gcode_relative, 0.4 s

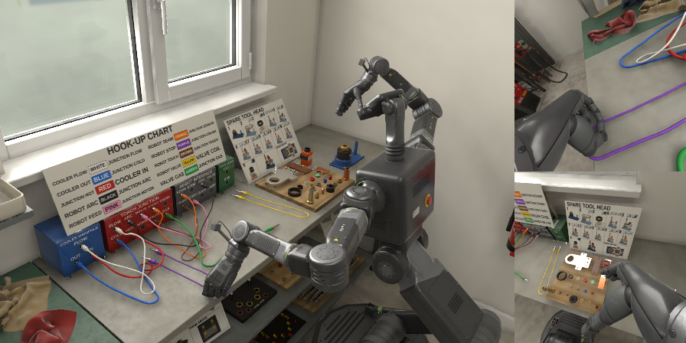R 394 -280 332, -27 55 -79, 94 -3 -34, 96, tips 15 -12 123, 21 106 124, 4 106 125, -13 107 122, -28 104 102. L 314 628 -3, 22 3 -97, 14 -99 0, 0, tips 18 -39 107, 19 -52 109, 7 -46 62, -10 -44 55, -22 -42 51. Base. Camera -438 1335 974, 56 -68 -47, -76 -65 2

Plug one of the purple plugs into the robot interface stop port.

T1 G91 G1 X0.4 Y-0.1 Z-0.2
T2 G91 G1 X-16.2 Y2.3 Z0.8 A0.0 B-0.1 C-1.0 S0.0
T2 M100 (thumb) 0.1 -2.6 -1.9
T2 M100 (index) 1.1 2.0 -1.9
